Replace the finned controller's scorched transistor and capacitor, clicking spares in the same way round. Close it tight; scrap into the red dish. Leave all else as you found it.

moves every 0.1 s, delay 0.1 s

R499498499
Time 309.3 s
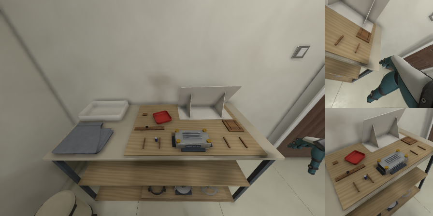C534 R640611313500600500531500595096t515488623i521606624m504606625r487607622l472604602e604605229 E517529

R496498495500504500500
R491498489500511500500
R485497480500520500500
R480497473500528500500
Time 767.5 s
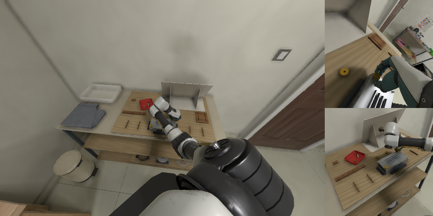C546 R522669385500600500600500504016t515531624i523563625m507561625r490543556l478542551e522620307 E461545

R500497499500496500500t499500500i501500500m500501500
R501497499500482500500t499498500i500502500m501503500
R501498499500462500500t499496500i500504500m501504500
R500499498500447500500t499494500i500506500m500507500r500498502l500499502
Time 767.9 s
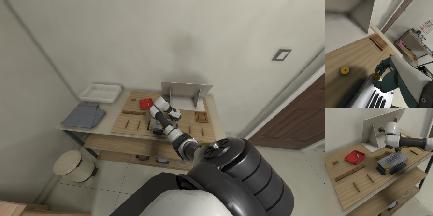C546 R522669385500600500599500514020t515529624i524564625m507563625r490543556l478542551e524622305 E461545

R500498497500442500500t500494500m500507500r500499504l500499503
R500498498500442500500t500497500m499504500r500497505l501498506
R500498498501441500500i499500500r500499506l500500504
R499499499500440501500i499500500r500500504l500500502
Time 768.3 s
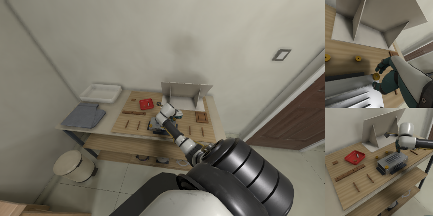C546 R522669385501600499563500578032t515523624i524570625m507570625r490541560l478540554e542627293 E461545

R499499498500441501500r500501503l500500502
R499498499500443501500r500500502
R499498499500447501500r500500502
R499498500500451501500l501500501
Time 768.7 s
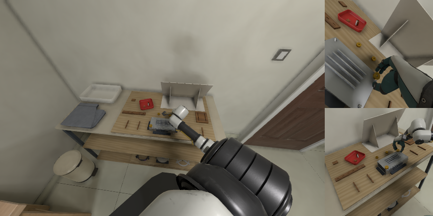C546 R522669385501600500487500599032t514523624i523570625m506570625r490541564l478540558e566620291 E461545

R500498500500456501500r500500501
R500498500499460501500l500500501
R500499500499462501500l500499501
R500499500499462501500
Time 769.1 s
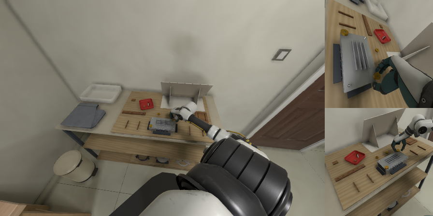C546 R522669385501600500432501573032t514523624i523570625m506570625r490541566l479540559e577608298 E461545

R500498500499461501500
R499497500499460501500
R499498500500456500500
R498498500500453500500
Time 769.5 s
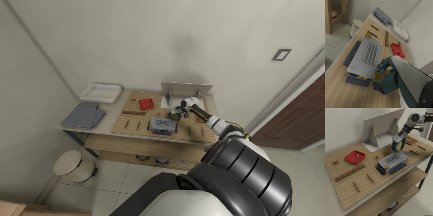C546 R523669385501600500404501528032t514523624i523570625m506570625r490540566l479539559e572605307 E461545

R498498500499453500500
R498498500499455500500
R498498498499459500500
R498497497499472500500
